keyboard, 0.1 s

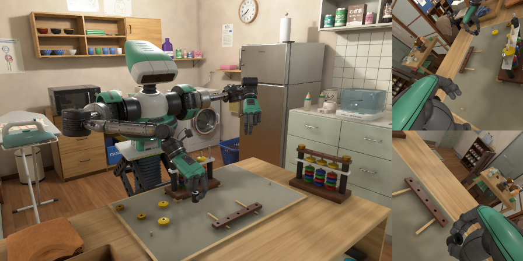R -9 436 802, 1 100 0, 81 -1 -58, 16, tips 15 30 124, 24 59 125, 6 62 126, -10 40 57, -21 40 52. L 218 328 1170, 0 100 0, 7 0 100, 54, tips 15 -12 125, 23 -81 126, 6 -81 126, -10 -40 66, -21 -39 59. Base. Camera 557, 0 27 96, 100 2 0

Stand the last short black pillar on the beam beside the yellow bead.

R> d4 r8 w22 q1 x15 L> x1
